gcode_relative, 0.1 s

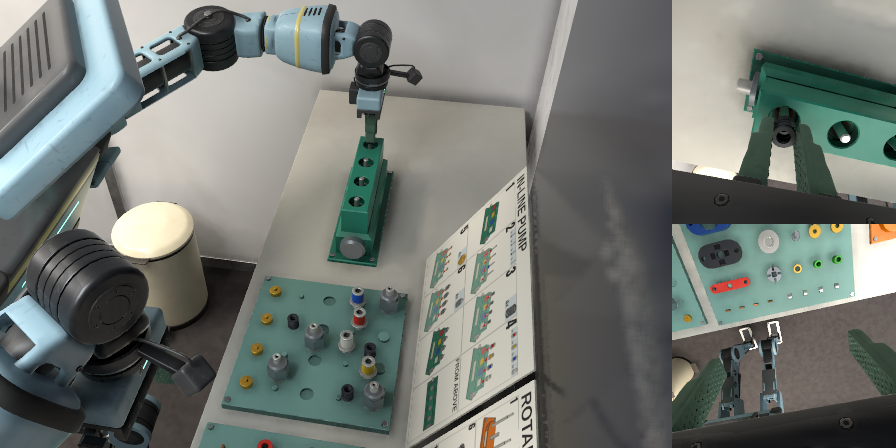R 423 -280 378, 0 0 -100, 0 -100 0, 110. L 547 571 138, 1 1 -100, 0 -100 -1, 19. Base. Camera 675 -589 982, -13 71 -69, 99 17 -1

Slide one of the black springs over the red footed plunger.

T2 G91 G1 X0.1 Y0.0 Z-5.2 A0.0 B0.0 C0.0 S0.0
